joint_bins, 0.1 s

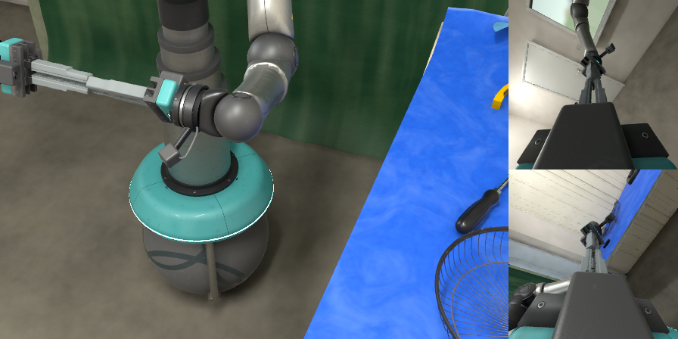R joints 89 39 -124 91 34 49 114, 417 42 208, 0 100 -1, 31 -1 -95, 6. L joints 24 14 7 86 104 -97 -127, 418 68 208, 0 -100 0, -51 0 -86, 6. Torso joints 189. Camera 1119 605 823, -68 -28 -68, -36 93 -2

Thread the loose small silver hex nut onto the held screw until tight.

127 127 129 127 128 129 129 0 129 128 127 125 129 128 126 52 128
